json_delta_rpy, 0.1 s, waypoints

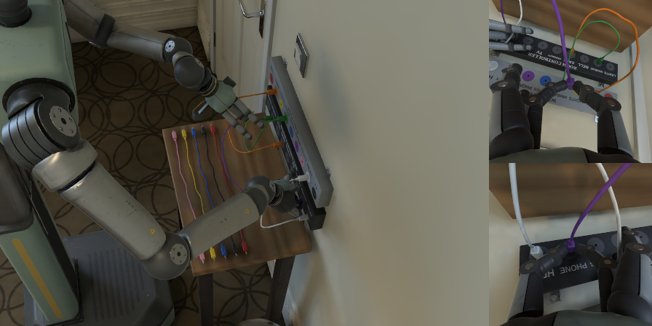R 654 -160 106, 56 23 -79, -15 97 17, 6, tips 0 -12 144, 23 78 145, 0 11 146, -23 78 145. L 551 67 260, 63 -7 -78, -12 98 -18, 6, tips 0 12 144, 23 -80 145, 0 -11 146, -23 -78 145. Base. Camera 240 -971 1551, 17 55 -82, 97 -24 4

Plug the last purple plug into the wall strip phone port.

{"right": {"position": {"x": -0.1, "y": 0.4, "z": 0.5}, "rotation": {"roll": 0.0, "pitch": 0.3, "yaw": 0.8}, "grip": 0.00, "thumb": {"thumb_x": 0.0, "thumb_y": -0.5, "thumb_z": -1.0}, "index": {"index_x": 0.0, "index_y": 17.8, "index_z": -10.6}, "middle": {"middle_x": 0.0, "middle_y": -3.5, "middle_z": -3.5}, "ring": {"ring_x": 0.0, "ring_y": 14.3, "ring_z": -8.1}}, "left": {"position": {"x": -0.7, "y": 0.0, "z": 0.0}, "rotation": {"roll": -0.1, "pitch": 0.4, "yaw": -0.4}, "grip": 0.00, "thumb": {"thumb_x": 0.0, "thumb_y": -31.8, "thumb_z": -20.0}, "index": {"index_x": 0.0, "index_y": 0.4, "index_z": 0.2}, "middle": {"middle_x": 0.0, "middle_y": 45.1, "middle_z": -35.1}, "ring": {"ring_x": 0.0, "ring_y": -0.8, "ring_z": 0.1}}, "base": {"forward": -0.1, "left": 0.3, "turn_left": 0.0}}
